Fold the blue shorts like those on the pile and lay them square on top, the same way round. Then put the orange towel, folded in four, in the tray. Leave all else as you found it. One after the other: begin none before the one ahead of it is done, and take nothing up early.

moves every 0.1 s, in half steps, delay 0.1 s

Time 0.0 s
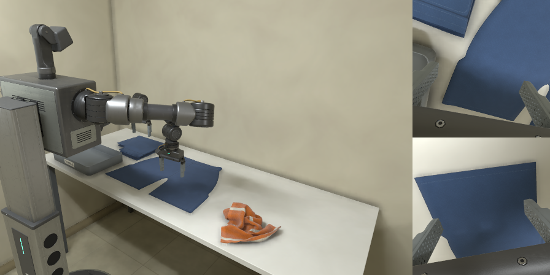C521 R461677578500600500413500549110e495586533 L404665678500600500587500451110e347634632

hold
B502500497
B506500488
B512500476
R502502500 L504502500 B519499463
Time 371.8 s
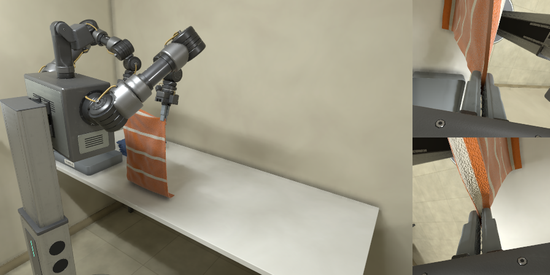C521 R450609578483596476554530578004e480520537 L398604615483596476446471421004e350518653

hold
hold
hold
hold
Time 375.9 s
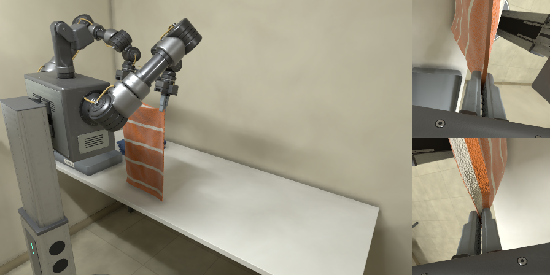C521 R450597578482595475554531578004e477514533 L397593614482595475446470422004e346512649

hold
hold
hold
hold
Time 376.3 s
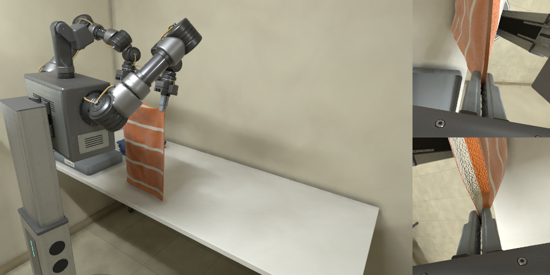C521 R450597578482595475554531578004e477514533 L397593614482595475446470422004e346512649

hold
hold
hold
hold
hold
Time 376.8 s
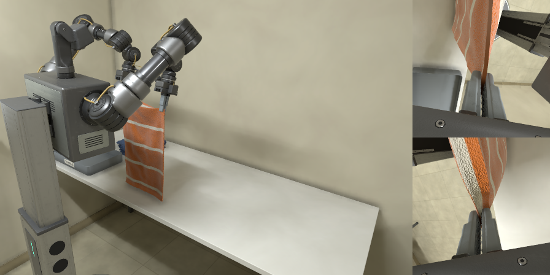C521 R450597578482595475554531578004e477514533 L397593614482595475446470422004e346512649

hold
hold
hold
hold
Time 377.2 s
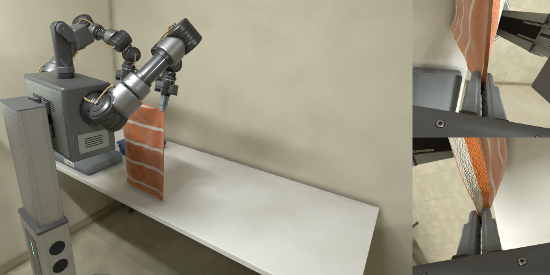C521 R450597578482595475554531578004e477514533 L397593614482595475446470422004e346512649

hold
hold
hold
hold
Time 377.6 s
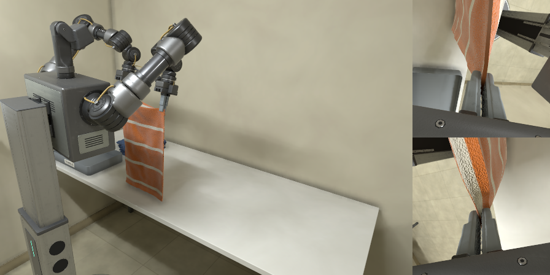C521 R450597578482595475554531578004e477514533 L397593614482595475446470422004e346512649

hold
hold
R513502519502500498500 L511502518502500498500
R527506537506500494500 L525506537506500496500
R536512554508500492500 L536512554508500494500
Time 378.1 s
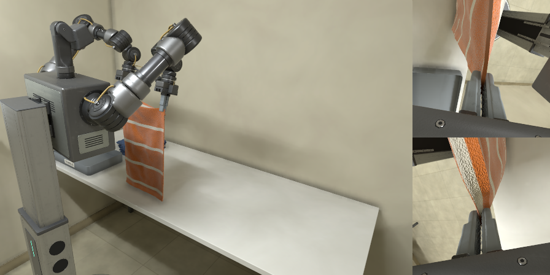C521 R450597579483595476554530579004e476514534 L398593615483595475446470421004e347512649

R538518560510500492500 L540518560510500492500e520500489
R540526562512500492500 L540526560510500492500e522504491
R538532558512500492500 L540530558512500492500
R538536554512500490500 L538536554512500490500
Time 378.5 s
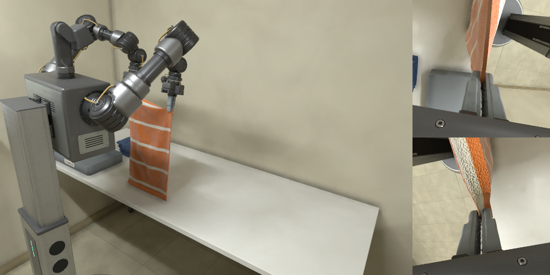C521 R459602592488598483556521580004e474517542 L406597628488598482445478420004e352514647

R536544552512500490500 L536542552514500491500
R534548551514500491500 L532548549514500491500
R532552547514500491500 L530552547512500492500
R528552543512500492500 L528552545512500492500
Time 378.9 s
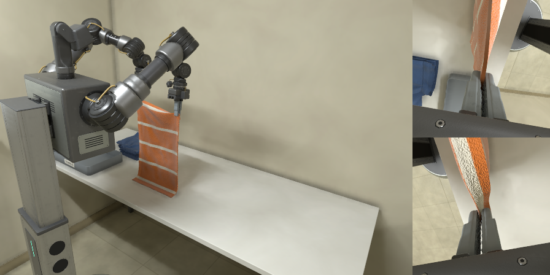C521 R466610601493599490557512581004e475522546 L413605637493599490444488418004e356517649

R526552541512500492500 L528552539512500492500
R525548537510500492500 L525550535510500492500e520524509
R523544531510500494500 L521546531508500494500
R517536525508498494500 L517534527506500494500
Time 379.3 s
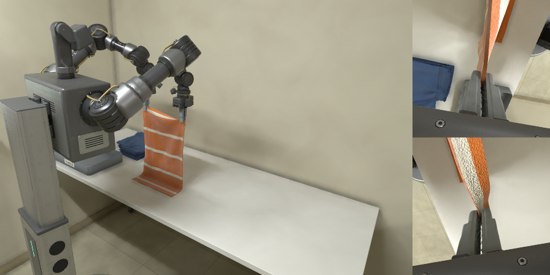C521 R472621609498600497557503582004e476529551 L419616646498600498443497418004e361523651

R511526518 L511526518506500496500
R506514510504500498500 L506514510
hold
L500498498500500498500
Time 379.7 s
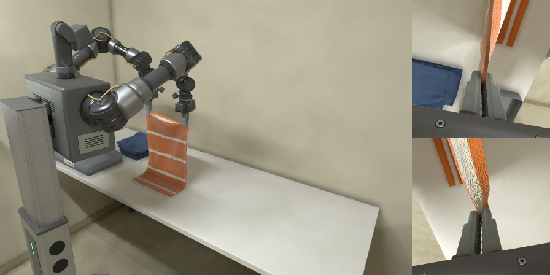C521 R475627614501600501557499582004e477534554 L422622650500600501443501418004e363527652

hold
hold
hold
hold
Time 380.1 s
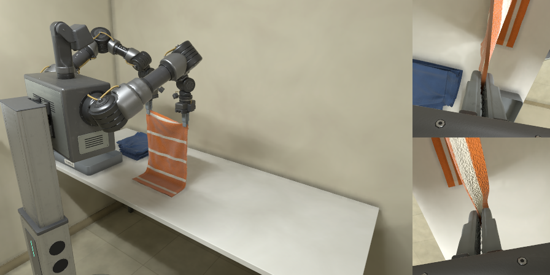C521 R475626613501600502557498582004e478534553 L422622650501600501443502418004e363527653

L498500502
hold
hold
hold
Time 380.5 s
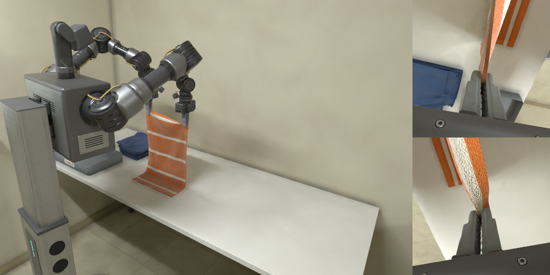C521 R475627614501600502557498582004e478534553 L422622650501600501443502418004e363527653

hold
hold
hold
hold
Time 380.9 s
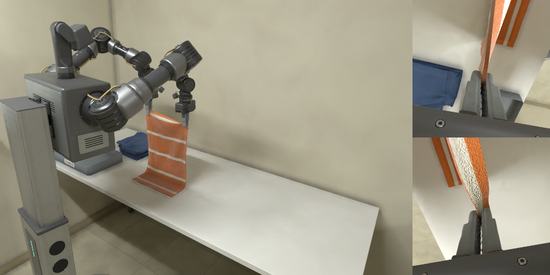C521 R475627614501600502557498582004e478534553 L422622650501600501443502418004e363527653

R502506504502500498500 L502506504502500500500
R506512510 L506512510
R511522516504500496500 L511520516504500498500
R517528523506500496500 L517526523506500494500
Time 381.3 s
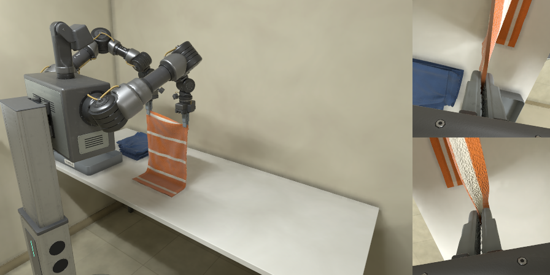C521 R475628614501600502557497582004e478535554 L422623651501600502443502418004e364528653

R519532527508500494500 L519534525508500494500
R519536529508500494500 L519538527508500494500e511540518
R519538529508500494500e507538514 L519538529508500494500
R519538529508500494500e510540512 L517538529506500494500
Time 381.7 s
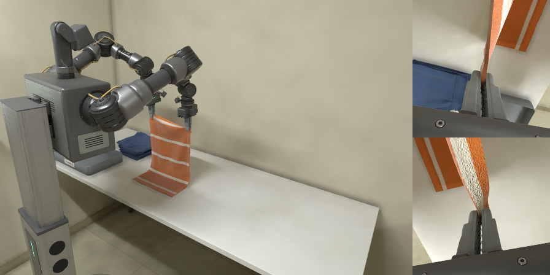C521 R479634619505600507557492582004e478540557 L426630656505600507443508418004e366533655

R519538529508500494500 L517538529508500494500
R519538527508500494500 L519538527508500494500e512536510
R517540527508500494500 L519538527508500494500e511548514
R519540529510500494500e503542514 L519540527508500494500
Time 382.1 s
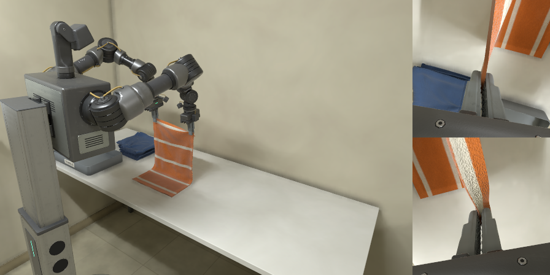C521 R483643626509599512556485581004e479549561 L430639663509599513444516419004e369543658

R521542531508500494500e506550512 L519542531508500494500
R521542531508500494500e501548514 L521542531508500494500
R521542531508500494500 L521542531508500496500
R519542529508500494500 L521542527506500496500
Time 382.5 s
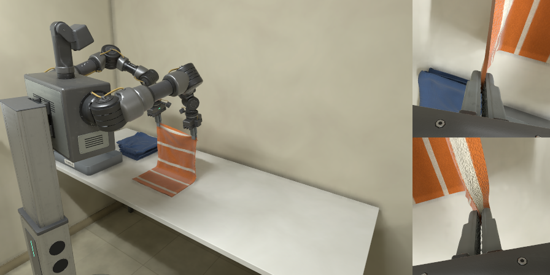C521 R487651631512598517556479580004e479557563 L434647668512598517445521419004e371549659

R515540525508500494500 L517540525506500494500e508544508
R513540519508500494500 L511540518508500494500e497548514
R508538510508500494500 L506540510508500494500e495548514
R500536502508498494500 L500538502506500494500e493546514
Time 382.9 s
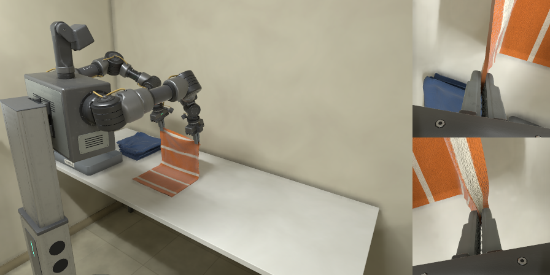C521 R491660636515596522555473579004e478565566 L438655673515596522445527421004e374558660

R492536488506500496500 L492538488506500496500e492538512
R487534479506500496500 L485536475506500496500
R481534471506500496500e525520479 L479536467506500496500
R479532469506500496500e529530475 L477536467506500496500
